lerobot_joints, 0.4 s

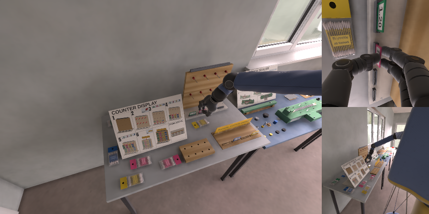R joints 88 55 -113 100 -46 -18 118, 833 -374 836, 38 7 -92, 90 20 38, 0, tips 0 0 171, 15 19 180, -15 20 181. Torso joints 775. Base. Camera 138 -14 1594, 71 -5 -71, -8 -100 0
{"j1.pos": 87.7, "j2.pos": 54.5, "j3.pos": -113.0, "j4.pos": 99.9, "j5.pos": -46.4, "j6.pos": -18.0, "j7.pos": 118.3, "grip.pos": 0, "thumb_x.pos": 0.0, "thumb_y.pos": -0.4, "thumb_z.pos": 171.2, "index_x.pos": 15.2, "index_y.pos": 19.2, "index_z.pos": 180.2, "middle_x.pos": -15.2, "middle_y.pos": 20.3, "middle_z.pos": 180.7, "t1.pos": 775.4, "forward.pos": 0.0, "left.pos": 0.0, "turn_left.pos": 0.0}

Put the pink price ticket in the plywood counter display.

{"j1.pos": 87.7, "j2.pos": 54.5, "j3.pos": -113.0, "j4.pos": 99.9, "j5.pos": -46.4, "j6.pos": -18.0, "j7.pos": 118.3, "grip.pos": 8, "thumb_x.pos": 0.0, "thumb_y.pos": -12.1, "thumb_z.pos": 176.5, "index_x.pos": 15.2, "index_y.pos": 22.2, "index_z.pos": 179.2, "middle_x.pos": -15.2, "middle_y.pos": 23.3, "middle_z.pos": 179.7, "t1.pos": 775.3, "forward.pos": 0.0, "left.pos": 0.0, "turn_left.pos": 0.0}
